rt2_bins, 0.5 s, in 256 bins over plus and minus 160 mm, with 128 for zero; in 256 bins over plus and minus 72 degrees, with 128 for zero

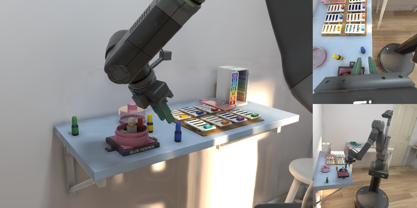R 328 -361 88, -47 -32 -82, -57 82 0, 20. Camera 400 375 333, -6 -96 -27, -100 6 1

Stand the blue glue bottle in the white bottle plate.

0 123 129 129 113 149 148 208
